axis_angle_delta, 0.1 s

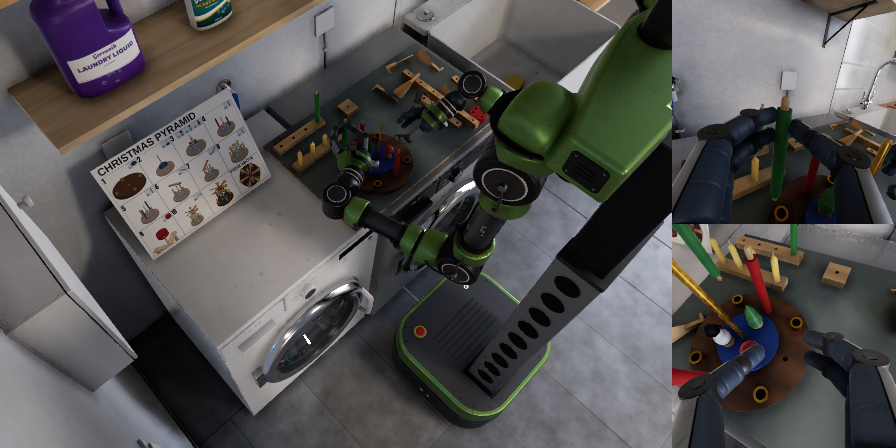R 505 -20 973, 61 35 -71, 49 -87 0, 39, tips 0 -28 145, 12 27 147, -12 27 147. L 572 145 1050, 84 -54 4, -54 -84 2, 9, tips 0 12 145, 12 -14 147, -12 -14 146. Base. Camera -115 857 2198, 36 -36 -86, -69 -72 1

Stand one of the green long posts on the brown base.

right position: 0.0 0.0 0.0; gripper: 3.9; thumb: 0.0 0.0 0.0; index: 0.0 0.0 0.0; middle: 0.0 0.0 0.0
left position: -5.5 -0.8 -2.3; rotation: 0.26 0.07 -0.96 6.7; gripper: 0.0; thumb: 0.0 -1.4 -0.6; index: 0.0 1.3 -0.5; middle: 0.0 1.2 -0.5
base: 0.0 0.0 0.0
